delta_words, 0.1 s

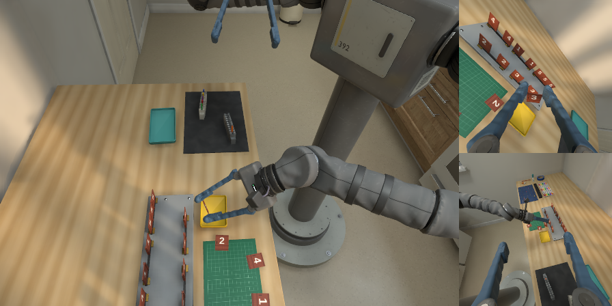R 50 343 623, -5 62 -78, -100 -3 4, 124. L -31 612 338, -81 58 -8, -43 -51 74, 34. Camera 749, 3 77 64, 100 -4 0

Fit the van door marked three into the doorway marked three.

R right 0 tipaway 0 L left 31 near 8 tipnear 19 cw 13 tipleft 3 close 4
